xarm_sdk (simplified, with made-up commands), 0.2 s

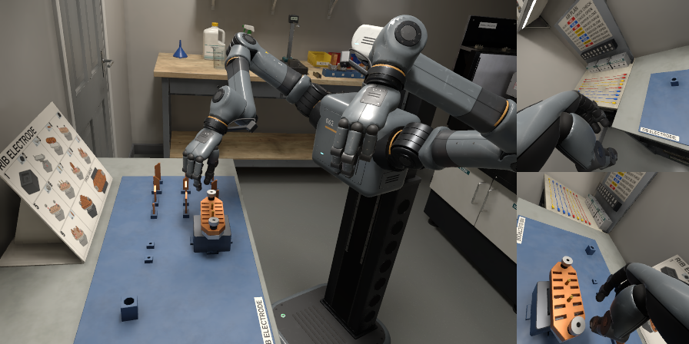R 573 -35 157, 6 2 -100, 90 43 6, 13, tips 17 26 124, 25 67 125, 6 44 75, -13 40 66. L 473 355 376, -1 0 -100, -88 -47 1, 35, tips 17 -21 124, 26 -72 125, 6 -72 124, -13 -40 67. Base. Camera 939 779 650, -49 -74 -45, -85 51 9
right.set_servo_cartesian([572.7, -35.1, 157.1, 176.3, 0.2, 115.5])
right.set_gripper_position(112)
right.move_thumb(17.2, 26.2, 123.6)
right.move_index(25.3, 66.6, 124.9)
right.move_middle(5.6, 44.1, 75.1)
right.move_ring(-13.1, 40.3, 66.3)
left.set_servo_cartesian([472.8, 355.1, 375.6, 179.7, 0.4, -62.0])
left.set_gripper_position(306)
left.move_thumb(17.0, -20.9, 123.5)
left.move_index(25.8, -72.0, 124.7)
left.move_middle(5.6, -72.0, 124.3)
left.move_ring(-13.1, -40.5, 66.6)
base.move(0.0, 0.0, 0.0)

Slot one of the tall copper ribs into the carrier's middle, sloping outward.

right.set_servo_cartesian([582.4, -76.7, 144.5, 178.4, -0.1, 129.6])
right.move_thumb(17.3, 26.1, 123.6)
right.move_index(25.4, 66.6, 124.9)
right.move_middle(5.6, 44.1, 74.4)
right.move_ring(-13.2, 40.1, 66.3)
left.set_servo_cartesian([473.6, 354.9, 375.2, 179.7, 0.5, -62.0])
left.set_gripper_position(308)
left.move_thumb(16.6, -20.7, 123.5)
left.move_index(26.2, -72.0, 124.8)
left.move_middle(5.6, -72.4, 124.3)
left.move_ring(-13.3, -40.4, 66.7)
base.move(0.0, 0.1, 0.0)
